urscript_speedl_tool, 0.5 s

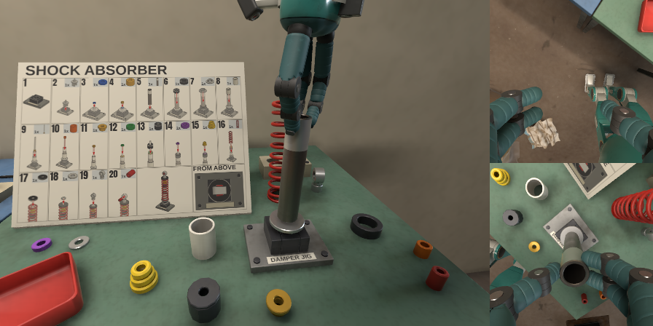R 63 64 269, -2 100 3, 48 -1 88, 20, tips 0 -18 145, 12 18 146, -12 20 146. L -367 -40 -109, 0 100 0, 79 0 61, 60, tips 0 39 145, 12 -38 146, -12 -38 146. Base. Head -38 25. Camera 271, 0 42 91, 100 0 0

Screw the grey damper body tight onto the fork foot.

speedl(in_tool([0.004, 0.003, 0.000, 0.00, 0.01, 1.97]), a=5) # right
rq_move(245) # right
set_thumb([0.000, 0.000, 0.000]) # right
set_index([0.000, 0.000, 0.000]) # right
set_middle([0.000, 0.000, 0.000]) # right
speedl(in_tool([0.000, 0.000, 0.000, 0.00, 0.00, 0.00]), a=5) # left
rq_move(134) # left
set_thumb([0.000, 0.000, 0.000]) # left
set_index([0.000, 0.000, 0.000]) # left
set_middle([0.000, 0.000, 0.000]) # left
set_base([0.000, 0.000, 0.000])
set_head([0.00, 0.00])
